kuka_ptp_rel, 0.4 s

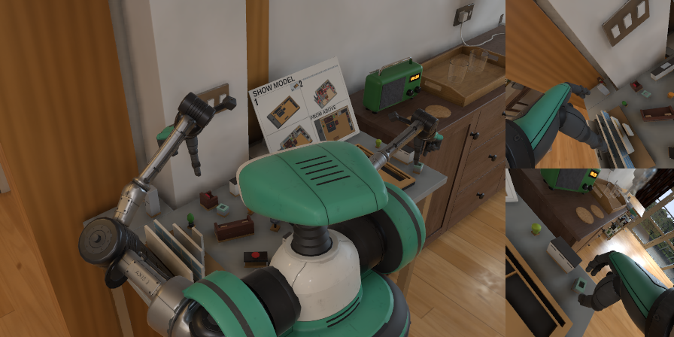R joints 72 31 78 65 -46 -67 -17, 347 -814 65, -1 0 -100, 30 -96 -1, 48, tips 15 16 125, 23 79 125, 6 78 126, -10 41 66, -22 39 59. L joints 103 15 -58 95 56 -111 64, 519 -12 325, 0 0 -100, -100 0 0, 96, tips 15 12 123, 24 -105 124, 6 -106 125, -10 -40 66, -21 -39 60. Torso joints 201. Base. Camera -402 514 1070, 63 -51 -59, -64 -77 -1

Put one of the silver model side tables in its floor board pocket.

R: PTP_REL {A1 -0.05, A2 0.64, A3 -0.04, A4 -0.95, A5 0.42, A6 0.19, A7 -0.81}
L: PTP_REL {A1 0.05, A2 -0.10, A3 -0.03, A4 -0.03, A5 -0.01, A6 -0.04, A7 0.05}
